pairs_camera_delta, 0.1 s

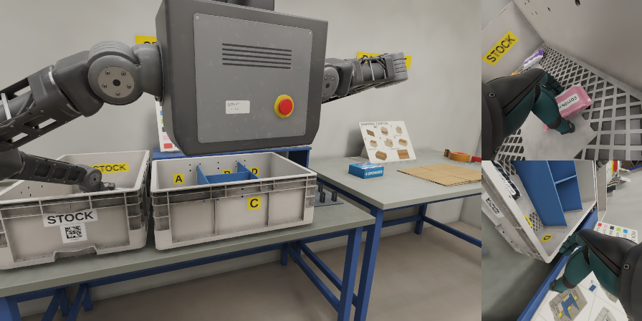R 194 -111 1226, -1 57 82, -91 34 -25, 70, tips 15 4 125, 24 89 125, 6 90 126, -10 40 66. L -503 223 950, 0 98 19, 4 19 -98, 77, tips 15 -1 124, 21 -93 126, 4 -93 125, -12 -94 122. Base. Camera 497, 1 -97 -25

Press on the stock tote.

R: position x=+0 y=+0 z=+0 thumb thumb_x=+0 thumb_y=+0 thumb_z=+0 index index_x=+0 index_y=+1 index_z=+1 middle middle_x=+0 middle_y=+0 middle_z=+0 ring ring_x=+0 ring_y=+0 ring_z=+0 | L: position x=+0 y=+6 z=+1 rotation rx=-0.1 ry=+0.0 rz=+0.0 grip=+1 index index_x=+0 index_y=+0 index_z=-1 middle middle_x=+0 middle_y=-1 middle_z=+0 ring ring_x=+0 ring_y=+0 ring_z=+0 | base forward=+0 left=+0 turn_left=+0.0
